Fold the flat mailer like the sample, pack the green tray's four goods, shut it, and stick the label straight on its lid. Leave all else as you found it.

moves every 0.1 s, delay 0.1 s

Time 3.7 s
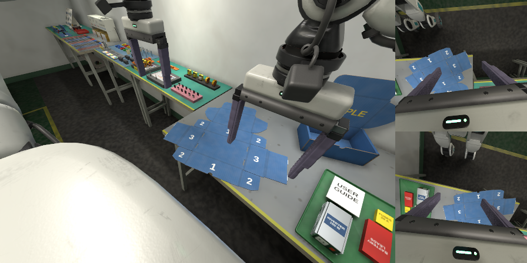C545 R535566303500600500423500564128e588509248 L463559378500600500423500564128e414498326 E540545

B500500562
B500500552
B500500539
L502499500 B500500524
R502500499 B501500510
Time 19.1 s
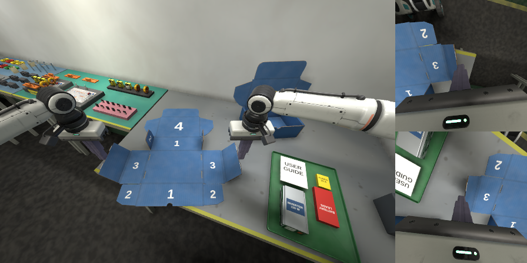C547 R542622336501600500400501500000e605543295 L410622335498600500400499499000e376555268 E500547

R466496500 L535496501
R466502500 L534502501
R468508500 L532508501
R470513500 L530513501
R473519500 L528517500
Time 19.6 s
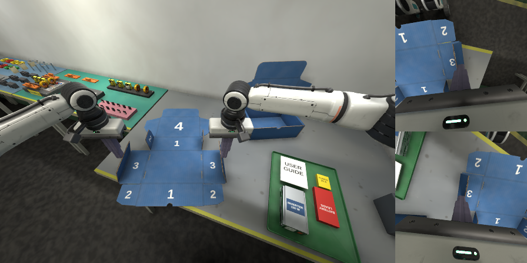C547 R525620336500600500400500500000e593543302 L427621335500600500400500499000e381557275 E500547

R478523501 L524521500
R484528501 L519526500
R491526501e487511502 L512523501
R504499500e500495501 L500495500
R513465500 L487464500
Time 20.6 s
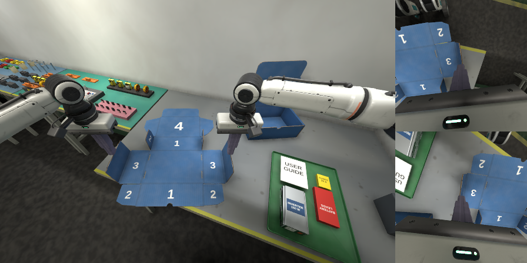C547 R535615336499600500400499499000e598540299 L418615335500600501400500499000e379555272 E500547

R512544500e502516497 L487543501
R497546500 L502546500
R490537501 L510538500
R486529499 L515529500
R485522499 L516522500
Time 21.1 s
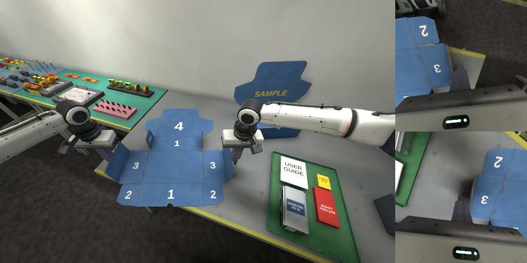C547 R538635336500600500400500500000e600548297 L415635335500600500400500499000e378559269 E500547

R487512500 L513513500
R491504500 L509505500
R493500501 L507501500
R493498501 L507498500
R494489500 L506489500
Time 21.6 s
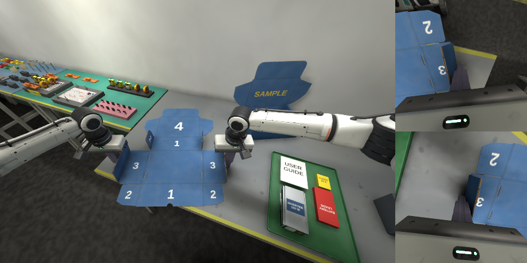C547 R532640336500600500400500500000e595552299 L420639335500600500400500499000e381563271 E500547

R492479500 L507479500
R489474500 L510475500
R486475500e493486506 L514475500
R482477500 L518477501
R478479499 L522479501
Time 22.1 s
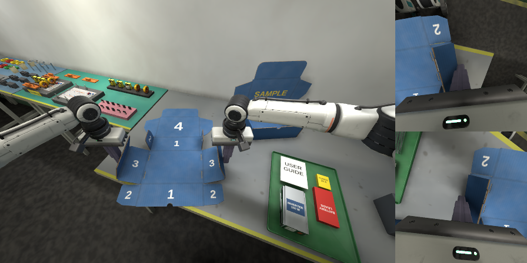C547 R529629336501600500400501500000e594548301 L423629335498600500400498499000e381561273 E500547

R475485499 L525486501
R472492499 L527492501
R469500500 L531500501
R476505500 L526506501
R506504500 L495504500
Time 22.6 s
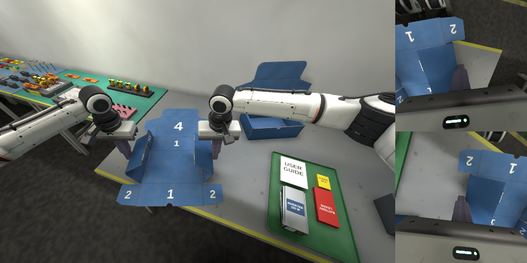C547 R517623335500600500400500499000e585545304 L436623335499600500400499499000e386560278 E500547

R536504498 L464503498e481491482
R547507492 L453506492
R541510483e538499482 L459510482
R523510467 L477511467
R506509454 L494509454
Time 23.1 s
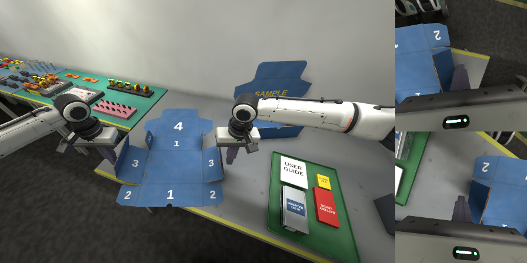C547 R534627330500600500400500500000e599546298 L419627329500600500400500499000e378558269 E500547

R498509447 L502508447
R497510450 L504510450
R495515463 L505515463
R494521477 L506520477
R494522490e492509503 L506522490
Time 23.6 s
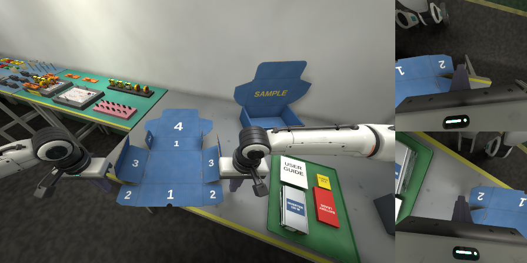C547 R532633307500600501400500500000e605550294 L420633306500600501400500499000e369554253 E500547

R494520497 L506520497
R497512500 L503512500
R499504500
L500500501
hold
L501500501
R496501500 L504500500
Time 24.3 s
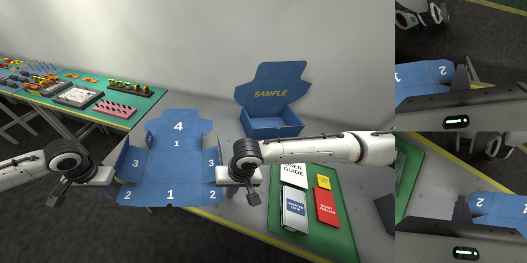C547 R530640305500600500400500500000e603553294 L422640304500600500400500499000e370557252 E500547

R492501500 L507500500
R490501500 L508500500
R490499501 L507498500
R490488501 L507487499
R491475501 L508475500
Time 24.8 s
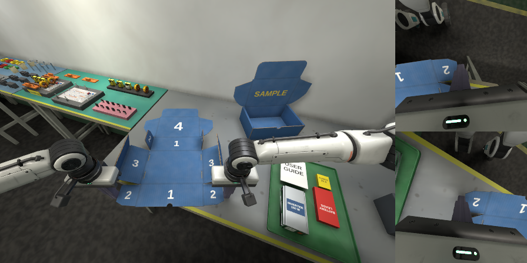C547 R528640305500600500400500499000e600554296 L425639304500600500400500499000e371558254 E500547

R485469500 L515470500
R481471500 L520472500e503495512
R474475500500499503500 L525477500499500497500
R470481500500499505500 L529483500500500495500
R465489500500500508500 L534490500500501492500
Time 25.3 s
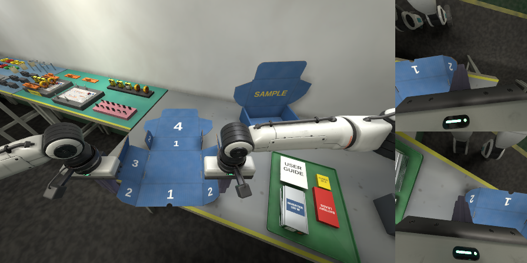C547 R521626305500600500400500499000e595549300 L432625304499600500400499499000e372556259 E500547

R463495500500500511500e490502504 L535494500500500489500
R463504500500500513500e493509501 L535501500500500488500
R466511501500500512500 L533508500500500488500
R471515500500500512500 L529515500500500488500
R476520500501500511500 L524520501500500489500
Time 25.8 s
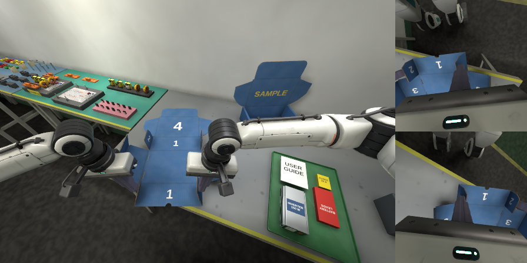C547 R502624304483598499402483499000e589552302 L450624304517598500402517499000e375560263 E500547

R481523500500500509500 L519523500500500492500
R484522500500500506500 L516523500500500494500
R490522501 L511522500
R495520500 L505521500
R498513500 L502513500
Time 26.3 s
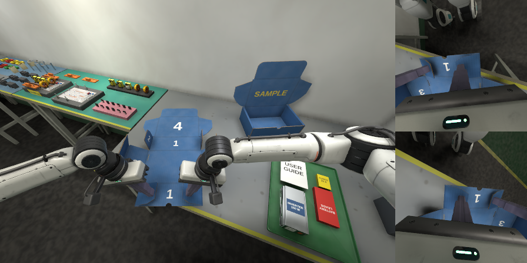C547 R493636305469595500405469499000e587561299 L460636304531595500405531499000e377567262 E500547

R500505500 L500506500
R505488500 L495488500
R511469500e514480502 L488468500
R519456499 L481455503
R524458496500500499500 L481458507
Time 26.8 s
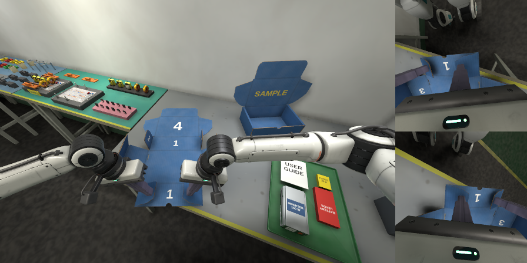C547 R495631304469595500405469499000e590559299 L458631304531595500405531499000e376564261 E500547

R522471489500500493500 L494476523500500502500
R518484481500500486500 L511493538500500504500
R513494476499500483500 L521505544500500504500
R510500477499500484500 L524510543500500504500
R508510483500500487500 L525516540500500504500e536509537
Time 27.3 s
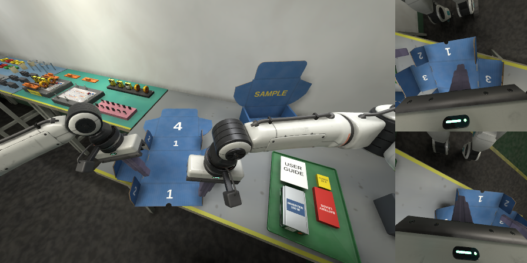C547 R505617297485599500401485499000e590548302 L458620319527596500404527499000e382563271 E500547

R505518491500500491500 L526522538501500503500
R503515497500500495500 L526525534501500502500
L524526529501500502500
R500500500 L517525522
L510524514
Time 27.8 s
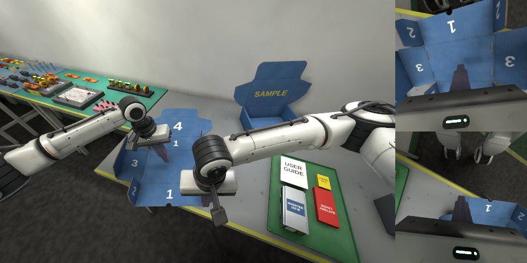C547 R507623293500600501400500500000e581549305 L471631338522598499402522499000e401569288 E500547

L504522506501499501500
L501517502
L500510500501500500500
hold
hold
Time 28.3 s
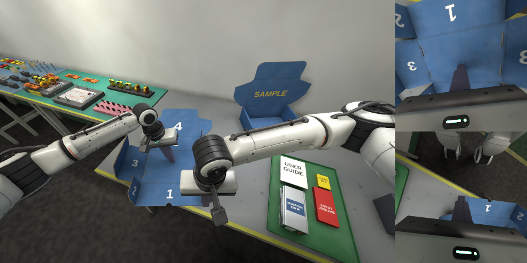C547 R507623293500600501400500499000e581550305 L474639342521598500402521499000e406572290 E500547

hold
hold
R500501501499500500500
hold
hold
R500500502
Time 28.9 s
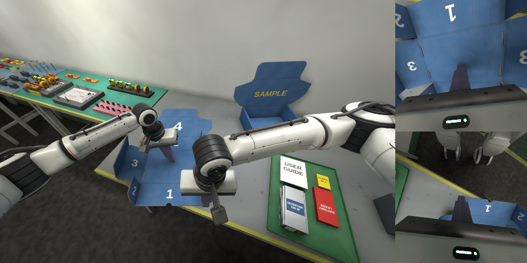C547 R507623293500600500400500499000e581550305 L474639342521598501402521499000e406572290 E500547

hold
hold
R499503504
R499505506e499497501
R499506507e499497501
R500503508
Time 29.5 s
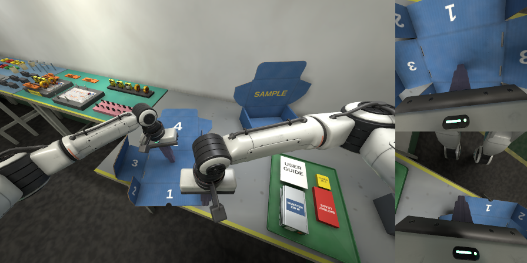C547 R507624294500600500400500500000e581549305 L474639342521598501402521499000e406572290 E500547

R500495514
R500487521
R500485528
R500488532
R501493535
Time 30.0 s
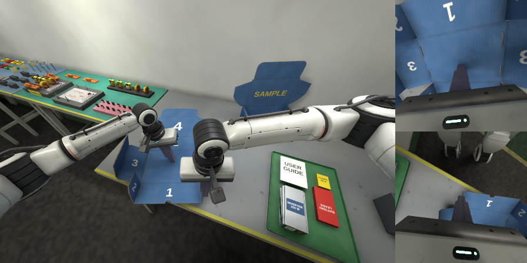C547 R507619301500600499400500499000e582546306 L474639342521598501402521499000e406572290 E500547

R501498535
R501503534
R500507533
R500510532
R500512531
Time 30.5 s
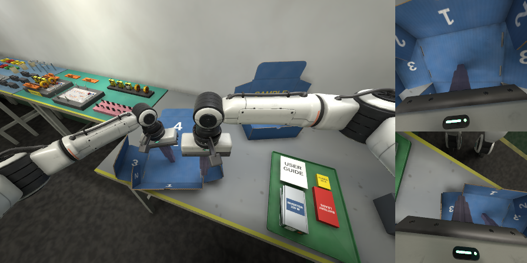C547 R507616318500600500400500500000e581544306 L474639342521598501402521499000e406572290 E500547

R500511530
R500507527
R500490514e496490502
R500476503502500500500
R500483518505500500500
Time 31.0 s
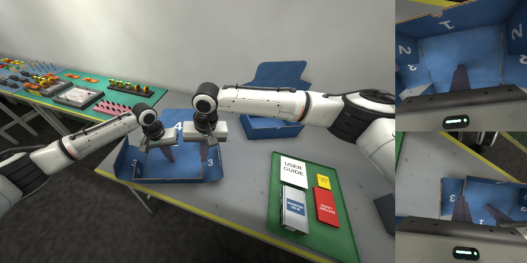C547 R506617330500600499400500499000e577544307 L474639342521598500402521499000e406571290 E500547

R500498542507500500500
R499506554509500500500
R500507555510500500500
R500506555510500500500e485500502
R500506555510500500500e483499502
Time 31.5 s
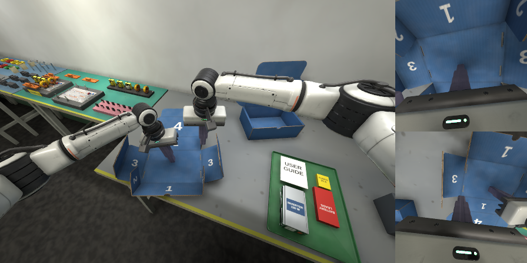C547 R506614350500599512400500499000e573542308 L474639342521598501402521499000e406571290 E500547

R499506555510499500500
R499508552510499500500
R499515539508500500500
R499520524506500500500
R500516512
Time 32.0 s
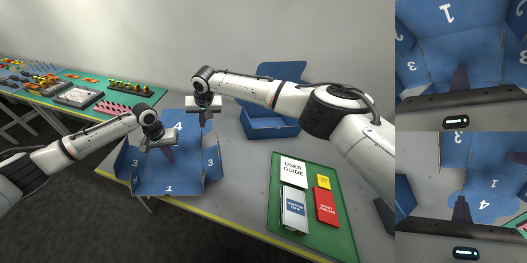C547 R506618376500596528400500499000e562544308 L474639342521598501402521499000e406572290 E500547

hold
hold
hold
R499503498
R499505496
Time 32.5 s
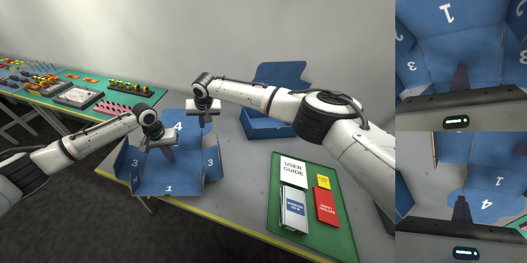C547 R506622379500595531400500499000e561546308 L474639342521598501402521499000e406572290 E500547

R499507495
R500505494
R500496488495500500500
R500489480490500500500
R499488473487500500500
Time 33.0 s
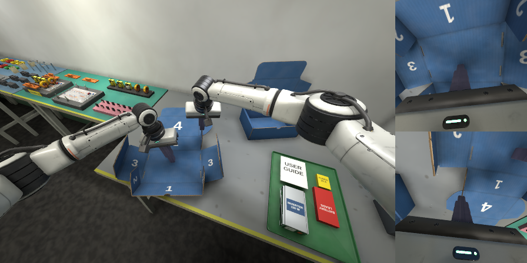C547 R506622375500596529400500499000e563546308 L474639342521598500402521499000e406571290 E500547

R499492469486500500500e501491501
R499498466486500500500
R500503465486500500500
R500507465487500500500
R500511467490500499500
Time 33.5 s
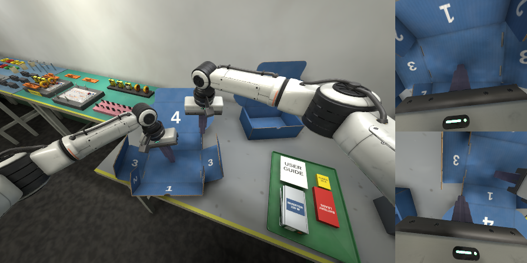C547 R506615361499600509400499499000e565542309 L474639342521598501402521499000e406572290 E500547

R500514469494500499500
R500514470
R501513472
R501512474
R501512484
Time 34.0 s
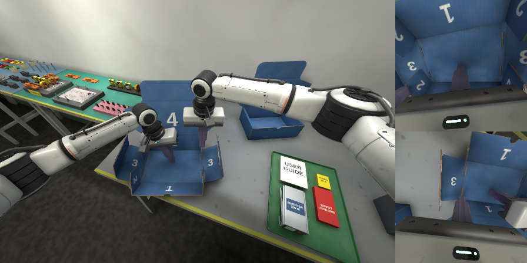C547 R506618345500600502400500500000e571545308 L474639342521598501402521499000e406572290 E500547

R500511493 L499506500
R500508499 L493493498
L486477494
L478466486500500502500
L473464477499500506500
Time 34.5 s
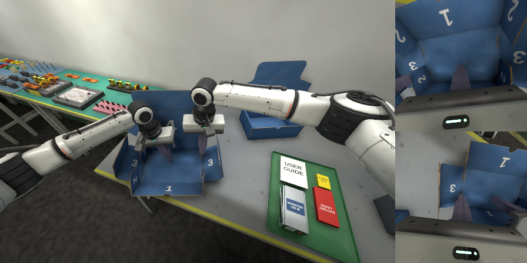C547 R506620340500600501400500499000e573546307 L471634340521598501402521499000e403570288 E500547

L471465472499500507500e475479491
L471466471499500508500
L470467470499500509500
L470471467499500510500
L473482461499500508500
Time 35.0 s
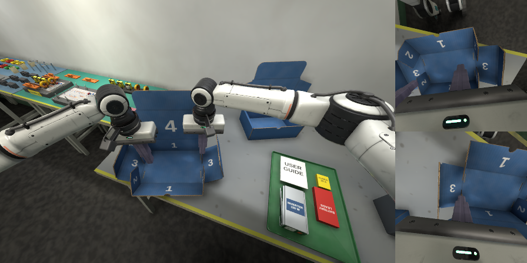C547 R506620341500600500400500500000e573546307 L456615326508600501400508499000e390560283 E500547

L477494457
L481507463499500502500
L487515473
L493512486
hold
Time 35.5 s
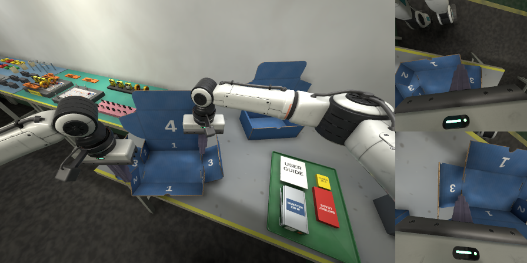C547 R506620341500600500400500500000e573546307 L445613307500600501400500499000e379557272 E500547

L500501500
L500501500499500500500
L500501501
L500504504
L500507506
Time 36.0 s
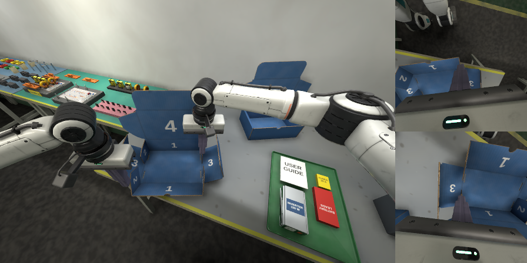C547 R506620341500600500400500499000e573546307 L444614305500600500400500499000e378557271 E500547

L500508506
L500507507
L501504515
L500502524
L500504528
